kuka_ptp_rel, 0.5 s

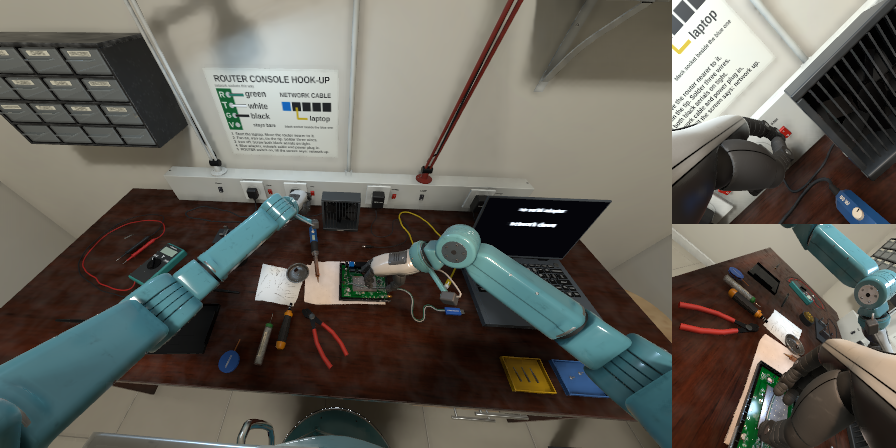R joints 42 37 -50 105 70 -63 -32, 438 -89 824, 3 7 -100, 20 98 7, 30, tips 15 24 125, 21 69 126, 4 69 126. L joints 50 15 -44 69 4 -50 42, 686 147 820, 29 0 -96, -96 2 -29, 0, tips 33 -78 95, 29 -110 121, 5 -40 64. Torso joints 288. Base. Head 3 47. Camera 155 5 1343, 68 4 -73, 6 -100 0

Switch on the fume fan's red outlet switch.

R: PTP_REL {A1 7.64, A2 -3.88, A3 -3.82, A4 -11.70, A5 17.98, A6 -16.58, A7 -35.20}
R: GRIP(27.6)
R: SET_thumb({thumb_x 0.0, thumb_y -1.1, thumb_z 0.5})
R: SET_index({index_x 0.0, index_y 1.7, index_z 0.5})
L: PTP_REL {A1 7.46, A2 -6.63, A3 -0.04, A4 -20.63, A5 1.56, A6 10.91, A7 -2.89}
